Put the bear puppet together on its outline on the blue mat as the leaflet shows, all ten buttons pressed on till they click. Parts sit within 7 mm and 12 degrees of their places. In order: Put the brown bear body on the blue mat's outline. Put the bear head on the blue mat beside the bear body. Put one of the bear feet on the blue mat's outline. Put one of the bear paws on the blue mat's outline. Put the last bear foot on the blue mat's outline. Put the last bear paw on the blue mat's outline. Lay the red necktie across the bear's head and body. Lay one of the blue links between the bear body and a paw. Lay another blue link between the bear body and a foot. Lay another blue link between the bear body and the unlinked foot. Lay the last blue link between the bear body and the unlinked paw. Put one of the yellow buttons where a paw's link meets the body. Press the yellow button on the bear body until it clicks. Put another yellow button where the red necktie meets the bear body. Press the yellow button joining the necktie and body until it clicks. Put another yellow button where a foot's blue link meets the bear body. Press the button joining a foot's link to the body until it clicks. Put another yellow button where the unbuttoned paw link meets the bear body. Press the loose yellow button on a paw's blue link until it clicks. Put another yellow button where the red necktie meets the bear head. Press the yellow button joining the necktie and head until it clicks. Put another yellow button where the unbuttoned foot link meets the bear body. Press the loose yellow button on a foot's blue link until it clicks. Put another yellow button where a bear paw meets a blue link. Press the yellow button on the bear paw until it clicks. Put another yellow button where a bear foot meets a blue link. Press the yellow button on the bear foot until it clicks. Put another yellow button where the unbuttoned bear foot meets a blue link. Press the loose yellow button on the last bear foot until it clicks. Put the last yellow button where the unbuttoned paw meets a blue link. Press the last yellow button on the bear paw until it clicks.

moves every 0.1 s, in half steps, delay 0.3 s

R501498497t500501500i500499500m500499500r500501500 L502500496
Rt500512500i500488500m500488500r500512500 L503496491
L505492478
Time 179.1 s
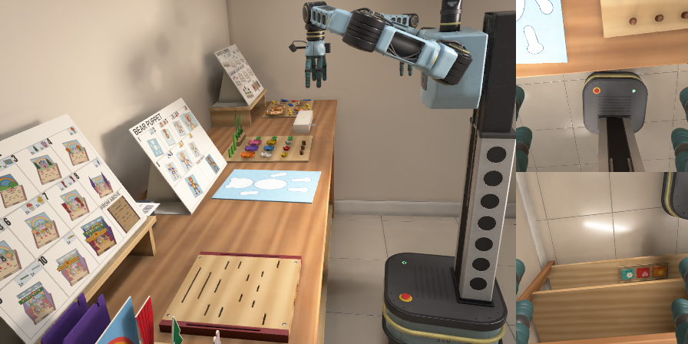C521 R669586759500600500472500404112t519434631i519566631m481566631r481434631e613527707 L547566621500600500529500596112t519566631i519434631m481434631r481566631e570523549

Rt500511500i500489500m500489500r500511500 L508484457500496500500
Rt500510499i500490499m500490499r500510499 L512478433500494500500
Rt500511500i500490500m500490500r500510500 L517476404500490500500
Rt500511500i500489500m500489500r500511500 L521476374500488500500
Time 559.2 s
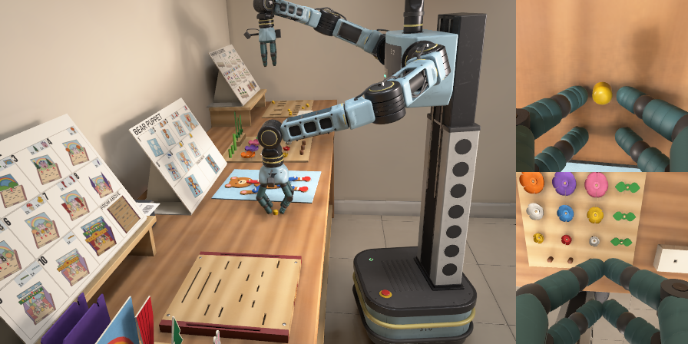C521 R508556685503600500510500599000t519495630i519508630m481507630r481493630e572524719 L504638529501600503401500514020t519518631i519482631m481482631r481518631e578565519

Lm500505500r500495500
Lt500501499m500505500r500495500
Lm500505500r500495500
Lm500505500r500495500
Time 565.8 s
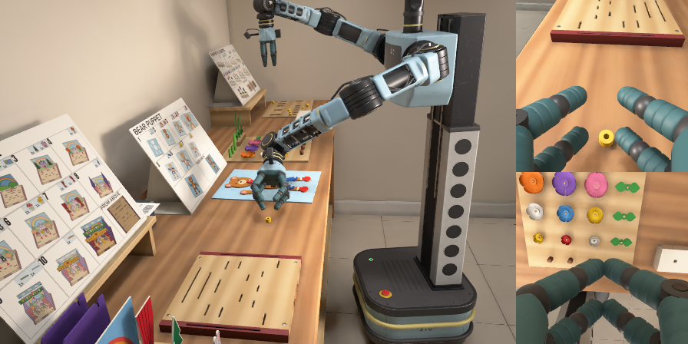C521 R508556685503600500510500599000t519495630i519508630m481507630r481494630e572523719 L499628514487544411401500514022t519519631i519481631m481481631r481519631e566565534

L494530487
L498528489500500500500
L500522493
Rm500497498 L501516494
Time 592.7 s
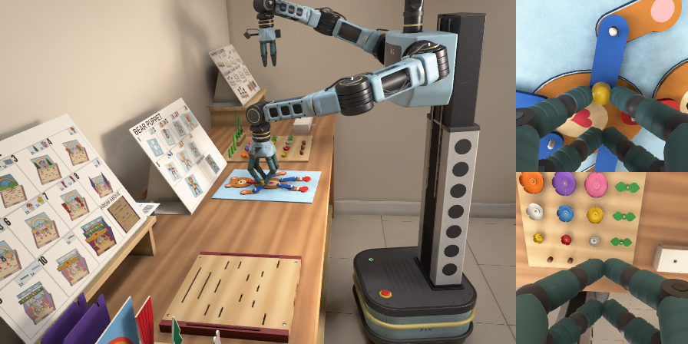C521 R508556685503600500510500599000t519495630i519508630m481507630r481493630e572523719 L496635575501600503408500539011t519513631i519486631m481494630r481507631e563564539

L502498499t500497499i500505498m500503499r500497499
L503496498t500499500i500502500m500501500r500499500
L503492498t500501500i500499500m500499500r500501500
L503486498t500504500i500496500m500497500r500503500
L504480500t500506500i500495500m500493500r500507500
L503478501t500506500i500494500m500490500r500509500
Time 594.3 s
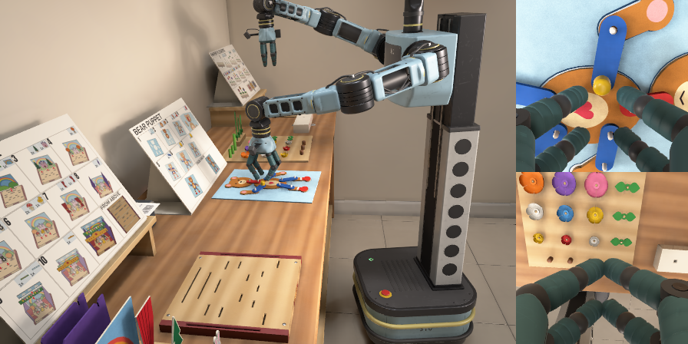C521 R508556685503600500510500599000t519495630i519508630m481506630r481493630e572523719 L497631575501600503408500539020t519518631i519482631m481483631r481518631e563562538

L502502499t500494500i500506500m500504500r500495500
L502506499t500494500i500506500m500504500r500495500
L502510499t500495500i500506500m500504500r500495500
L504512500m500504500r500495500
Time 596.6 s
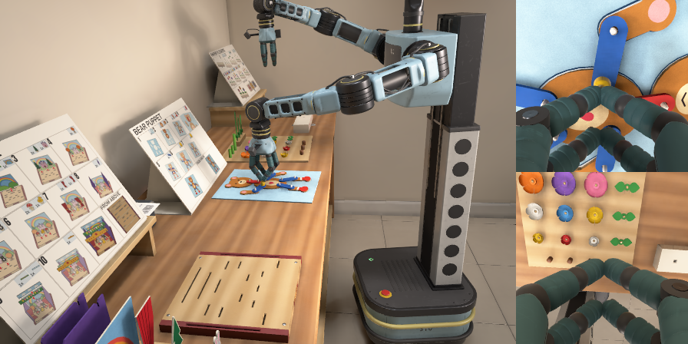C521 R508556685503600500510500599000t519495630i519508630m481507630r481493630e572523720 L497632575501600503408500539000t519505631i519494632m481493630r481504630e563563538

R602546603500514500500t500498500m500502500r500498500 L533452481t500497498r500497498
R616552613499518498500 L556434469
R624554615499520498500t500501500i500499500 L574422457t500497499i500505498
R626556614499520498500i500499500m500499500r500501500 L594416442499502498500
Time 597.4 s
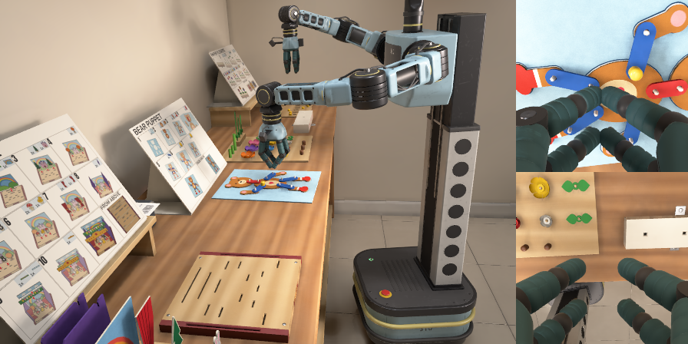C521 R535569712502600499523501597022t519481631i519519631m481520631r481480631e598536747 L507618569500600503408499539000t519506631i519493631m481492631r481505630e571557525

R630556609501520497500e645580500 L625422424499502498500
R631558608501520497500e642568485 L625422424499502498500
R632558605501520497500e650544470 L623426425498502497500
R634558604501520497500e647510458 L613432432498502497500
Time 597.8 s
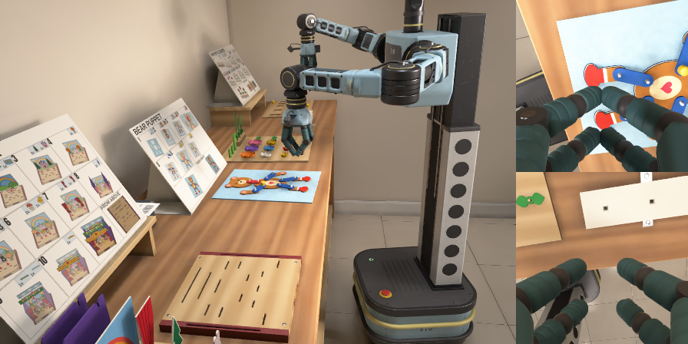C521 R554578731501600498533501594022t519481631i519519631m481519631r481481631e622549754 L526605558500600502409499540000t519506631i519493631m481492631r481505630e587552510

R636556605502520496500e645476447 L598440442498502497500
R636554605503520498500e638454437 L576454456498502497500
R639552605503520498500e619462433 L555466467
R638552604503520498500e598476434 L535480480
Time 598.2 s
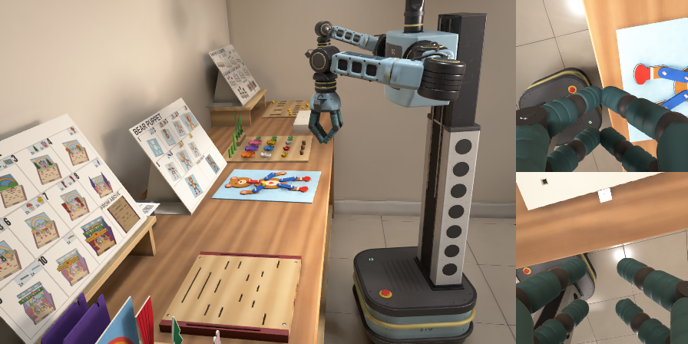C521 R575588748502600497543502590022t519481631i519519631m481519631r481481631e646558751 L545593546499600501409498541000t519506631i519493631m481492631r481505630e607549501

R640554603502520499500e579498438 L519488488
R639556601502520499500e562504446 L508496495e504502500
R641556597502520499500e551508450
R642558594502520499500e537510462
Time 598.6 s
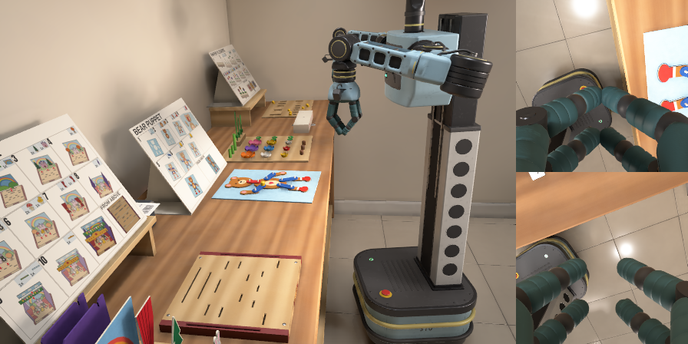C521 R596597765502600497553501585022t519481631i519519631m481519631r481481631e666552741 L556586540499600500409499542000t519506631i519493631m481492631r481505630e618548499

R643556593503520498500e527510471 Lt500498499
R645558592502520499500e518512479
R645558592502520499500e506514491
R644560591502520499500e497518499
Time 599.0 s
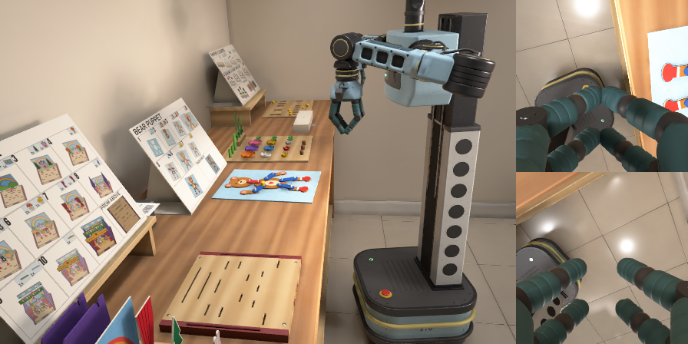C521 R618606781502600497562501578022t519481631i519519631m481519631r481481631e675553733 L557586540500600500409500542000t519506631i519493631m481492631r481505630e619548499

R641562586503518498500
R625566572
R604566559 Li500503498
R576558544
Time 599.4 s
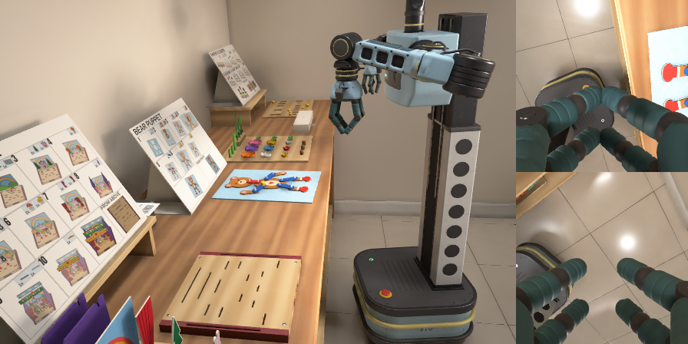C521 R641615796501600496571502571022t519481631i519519631m481519631r481481631e677556731 L557586539500600500409500542000t519506631i519493631m481492631r481505630e619548499

R553544530503502498500
R531528518
R518516510
hold
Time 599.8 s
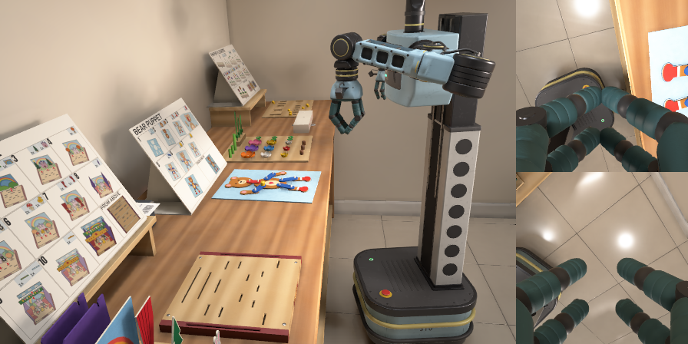C521 R659625807501600497574502567022t519481631i519519631m481519631r481481631e673559735 L557586540500600500409500542000t519506631i519493631m481492631r481505630e619548499

hold
hold
hold
hold
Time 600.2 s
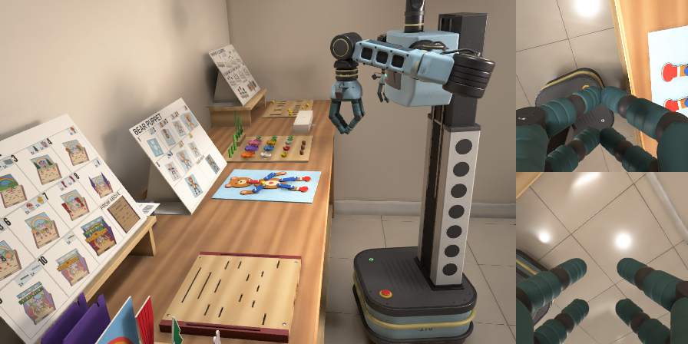C521 R663629809502600497575501567022t519481631i519519631m481519631r481481631e671560736 L557586540500600500409500542000t519506630i519493630m481492631r481505630e619548499

R499498498
R496498498 L499502498r500496499
hold
hold
L499500498
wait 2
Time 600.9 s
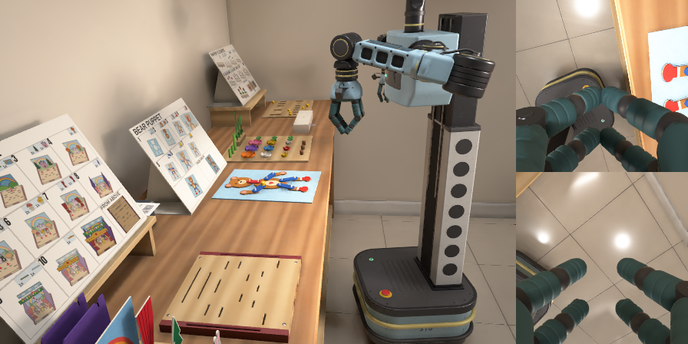C521 R662629809502600498575500567022t519481631i519519631m481519631r481481631e671560736 L557586539500600500409500542000t519506630i519493630m481492631r481505631e619548499

B499499503
B497494512
B493488525
B489481538
B486475549
B484470559
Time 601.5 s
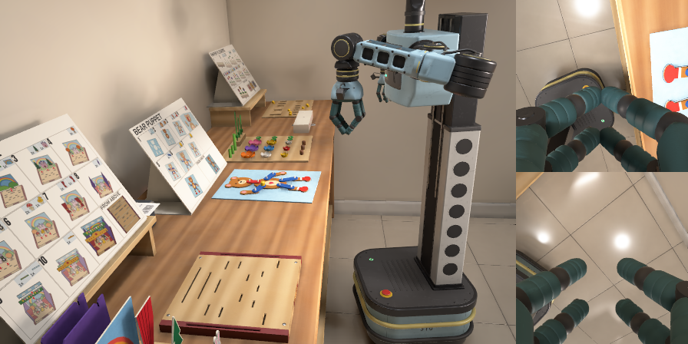C521 R660629810502600498574500568022t519481631i519519631m481519631r481481631e670560737 L558586539500600500409500541000t519506630i519493630m481492631r481505631e621548500

B483466568
B482463573
B481461576
B480461577
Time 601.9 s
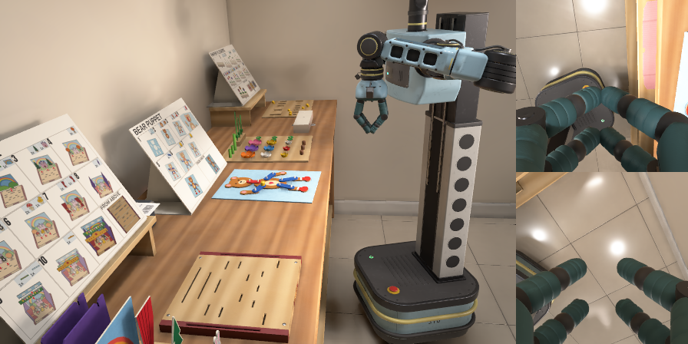C521 R640629821502600498564500577022t519481631i519519631m481519631r481481631e660560750 L577586538500600500404500528000t519506630i519493630m481492631r481505631e644548508

B481462576
B482464572
B483468565
B485472556
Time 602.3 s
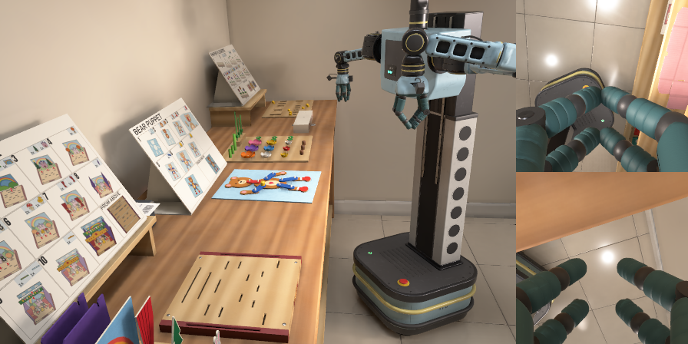C521 R605629832502600499545500589022t519481631i519519631m481519631r481481631e640560767 L605586542500600500400500506000t519506630i519493630m481492631r481505631e678548528

B488477546
B491483535
B494490522
hold
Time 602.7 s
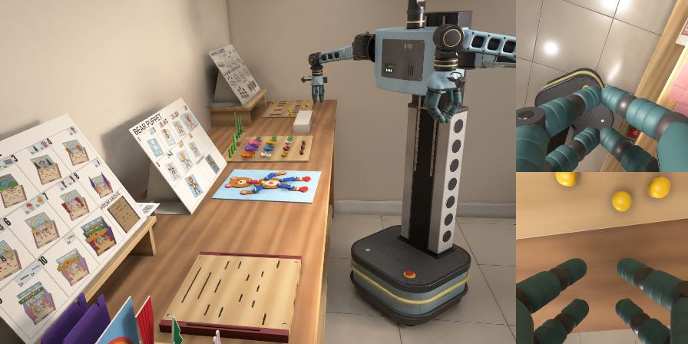C521 R572629835503600499527500596022t519481631i519519631m481519631r481481631e620560778 L629586551500600500401500486000t519506630i519493630m481492631r481505631e703548551

hold
hold
hold
hold
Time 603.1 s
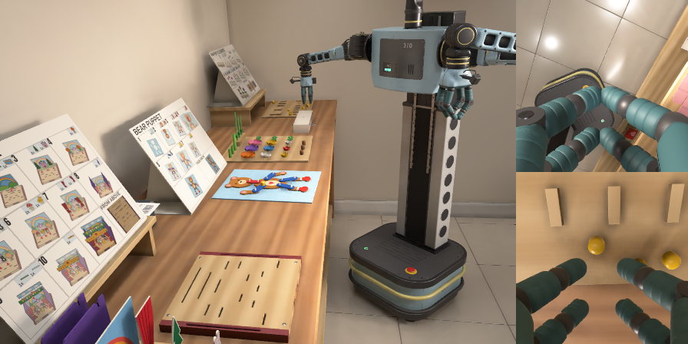C521 R560629835503600499520500598022t519481631i519519631m481519631r481481631e612560781 L638586556500600500402500479000t519506630i519493630m481492631r481505631e712548560

hold
hold
Lr500497498
hold
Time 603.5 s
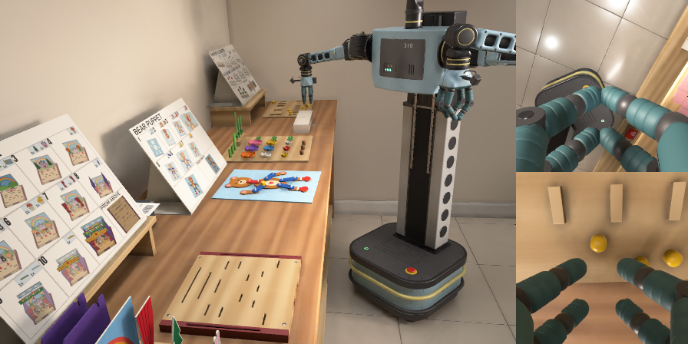C521 R561629834503600499520500598022t519481631i519519631m481519631r481481631e612560781 L637586555500600500402500479000t519506630i519493630m481492631r481505631e711548560

hold
R500500500
R496504498
R491512497
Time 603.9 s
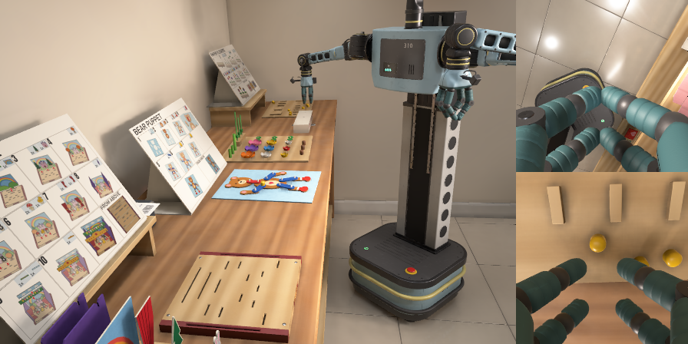C521 R561629834503600499520500598022t519481631i519519631m481519631r481481631e612560781 L637586555500600500402500479000t519506630i519493630m481492631r481505630e711548560

R488520496
R489528498
R492532498
R494530499
R497524499
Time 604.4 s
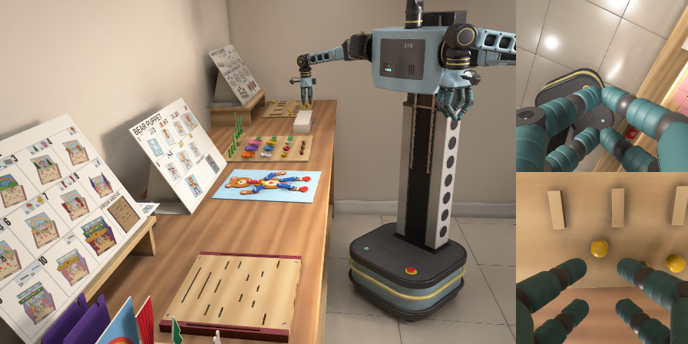C521 R560631834503600499520500598022t519481631i519519631m481519631r481481631e611561781 L637586555500600500402500479000t519506630i519493630m481492631r481505630e711548560

R501518497
R502510499
hold
hold
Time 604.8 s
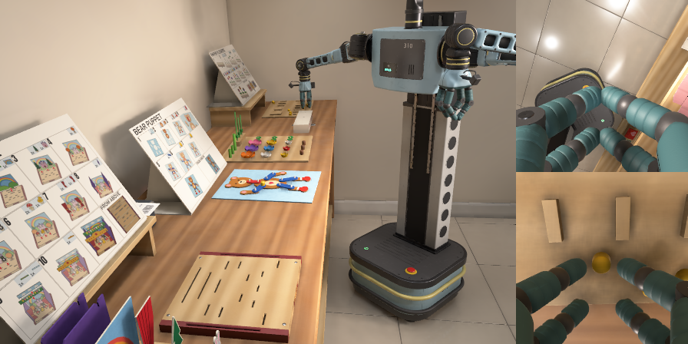C521 R558636834503600499520500598022t519481631i519519631m481519631r481481631e608563781 L637586555500600500402500479000t519506630i519493630m481492631r481505630e711548560

Ri500499500
Lr500496499
hold
Rt500505500i500495500m500495500r500505500
hold
Rr500505500
R501502502t500506500i500495500m500495500r500505500
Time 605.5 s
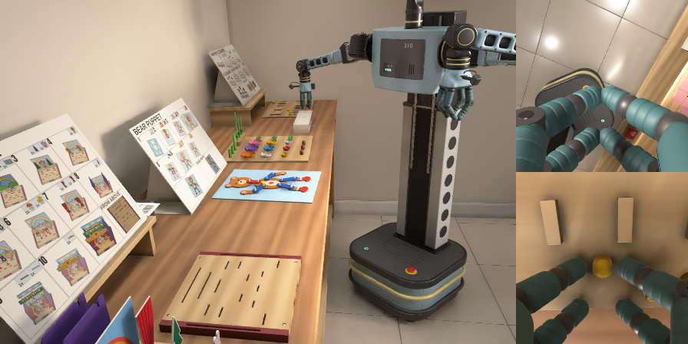C521 R558637834502600499520500598022t519481631i519519631m481519631r481481631e608564781 L637586555500600500402500479000t519506630i519493630m481492631r481505631e711548560

Rt500506500i500495500m500495500r500505500
Rt500506499i500495500r500505500
Rt500502499i500501500m500495500r500505500
Rm500495500r500505500
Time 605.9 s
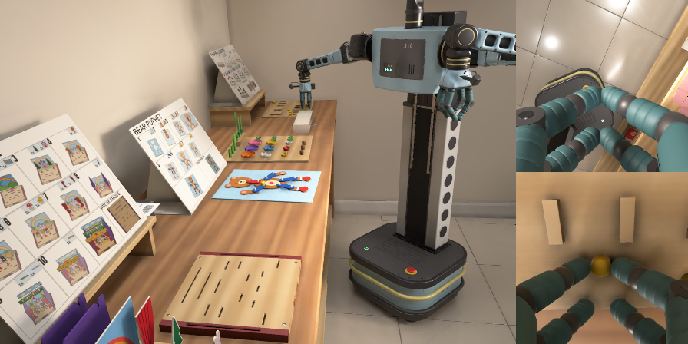C521 R558637833502600499520500598014t519484632i519514631m481514631r481486631e608564781 L637586555500600500402500479000t519506630i519493630m481492631r481505631e711548560

Ri500500499m500495500r500505500
Rt500503499i500498499m500499500r500501500
Rt500506498i500492497m500496497r500505497
hold
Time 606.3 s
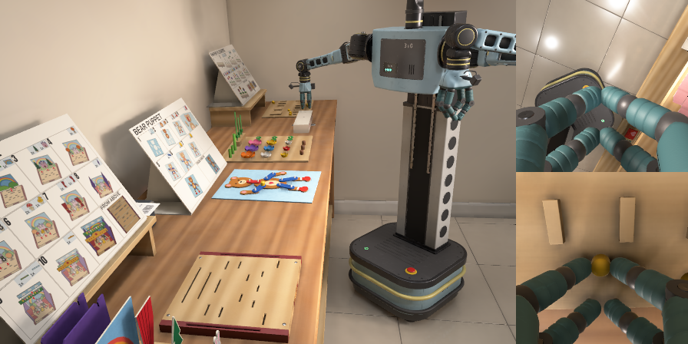C521 R558637833502600499520500598013t519485632i519514632m481508631r481492631e608564781 L637586555500600500402500479000t519506630i519493630m481492631r481505631e711548560

Ri500493498 Li500504498
hold
hold
R501496502m500496499
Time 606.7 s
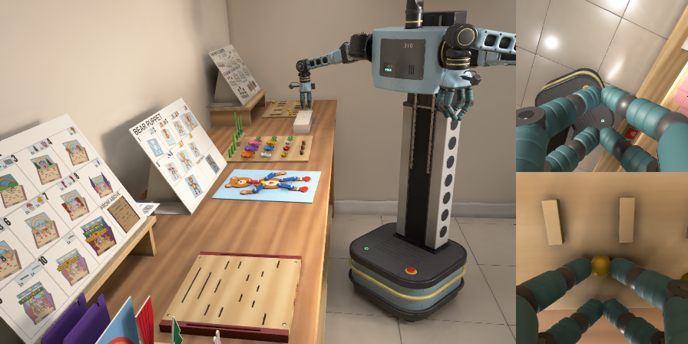C521 R558637834502600499520500598011t519485631i519513631m481507630r481494630e608564781 L637586555500600500402500479000t519506630i519493630m481492631r481505631e711548560

R501490502
R501476502
R502458499 Lr500497498
R502436499
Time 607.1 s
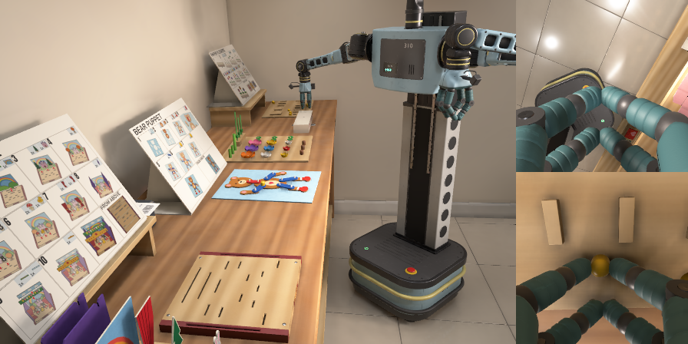C521 R558637834502600499520500598011t519486631i519513631m481507630r481494630e608564781 L637586555500600500402500479000t519506630i519493630m481492631r481505631e711548560

R501420497e516472502
R499430498e509474503 Li500504499
R499452498e506484501
R502476499
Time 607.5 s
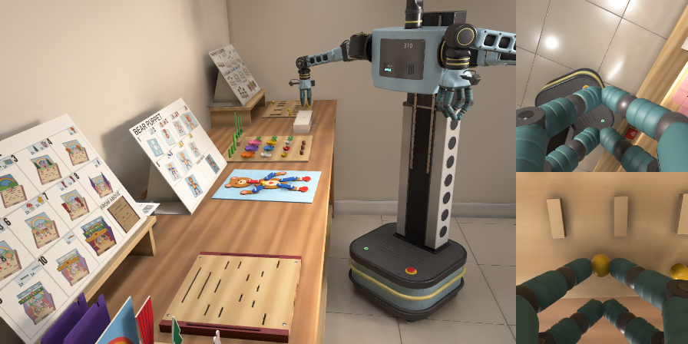C521 R558631834503600500520500598011t519486631i519513631m481507630r481494630e610561781 L637586555500600500402500479000t519506630i519493630m481492631r481505630e711548560

hold
hold
R500498500
hold
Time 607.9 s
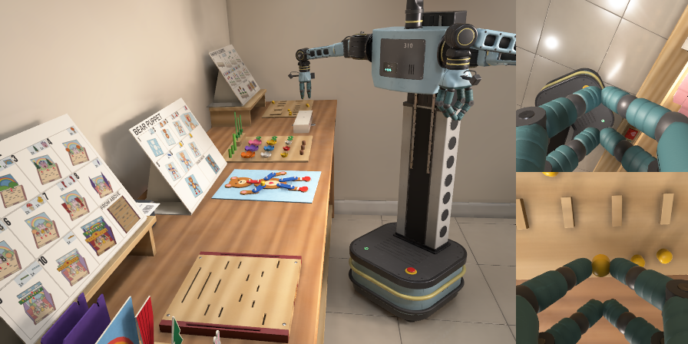C521 R558622834503600500520500598011t519486631i519513631m481507630r481494630e611557782 L637586555500600500402500479000t519506630i519493631m481492631r481505630e711548560

hold
B503502500
B510509500
B521518500
B531526500
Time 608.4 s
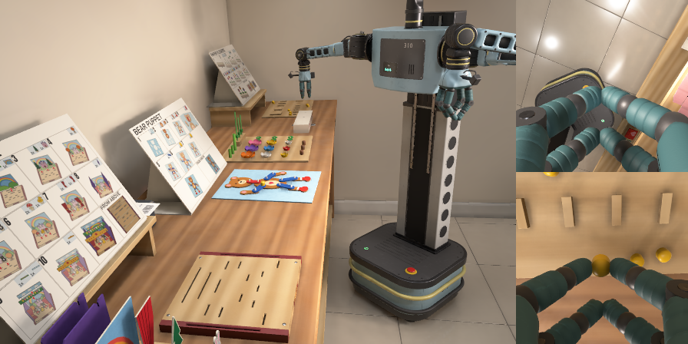C521 R558622834503600499520500598011t519486631i519513631m481507630r481494630e611557782 L637586555500600500402500479000t519506630i519493631m481492631r481505630e711548560

B540533500
B545537499
Lt500499499r500496499 B547539499
B546538500
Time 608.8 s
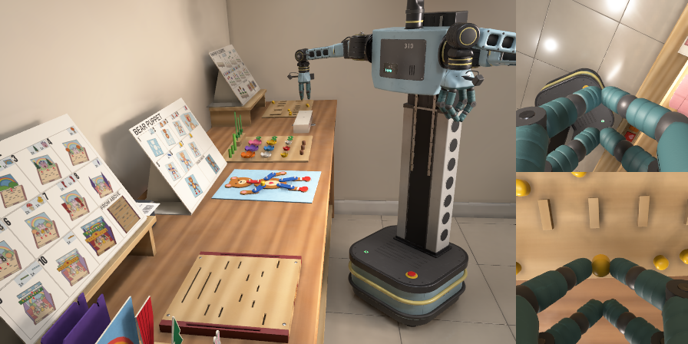C521 R556622825503600499520501598011t519486631i519513631m481507630r481494630e609557772 L635585546500600500402500479000t519506630i519493631m481492631r481505630e709548550

B542535500
Lt500498499i500503498 B536530500
B527523500
B516513500
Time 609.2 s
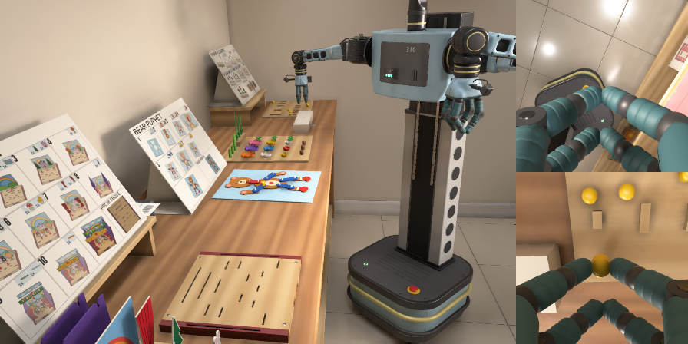C521 R550622799503600499520500598011t519486631i519513631m481507630r481494630e603557747 L628586520500600500402500480000t519507630i519493631m481492631r481505631e703548525

hold
hold
hold
hold
